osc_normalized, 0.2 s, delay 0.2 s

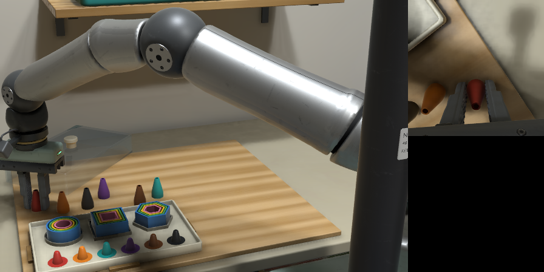R 548 466 26, 0 0 -100, 50 87 0, 23. Base. Camera -519 507 537, 88 -32 -35, -34 -94 0

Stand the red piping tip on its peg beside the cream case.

[-0.157, -0.007, 0.109, 0.000, 0.000, 0.000, 0.66, 0.000, 0.000, 0.000]
